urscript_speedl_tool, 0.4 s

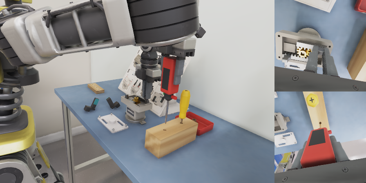R 109 155 548, 1 100 2, 60 0 -80, 42. L 55 287 734, 0 100 0, 59 0 -80, 11. Base. Camera 1256, 2 35 94, 100 -6 0

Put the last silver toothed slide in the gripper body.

speedl(in_tool([0.000, 0.000, 0.000, 0.00, 0.00, 0.00]), a=5) # right
rq_move(181) # right
speedl(in_tool([0.005, 0.002, 0.009, 0.00, 0.00, 0.00]), a=5) # left
rq_move(254) # left
set_base([0.000, 0.000, 0.000])
